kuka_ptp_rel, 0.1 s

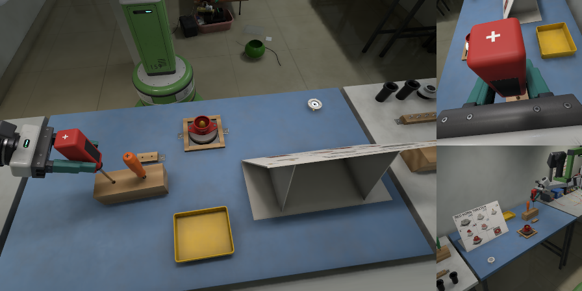R joints 59 74 -105 68 -39 73 -102, 852 -27 215, -6 84 -54, 100 8 0, 46. Torso joints 503. Base. Camera 1116 232 638, -52 6 -85, 12 99 -1

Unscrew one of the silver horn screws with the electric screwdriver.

PTP_REL {A1 1.66, A2 2.08, A3 -0.42, A4 5.03, A5 -1.86, A6 -2.13, A7 3.51}
GRIP(36.5)
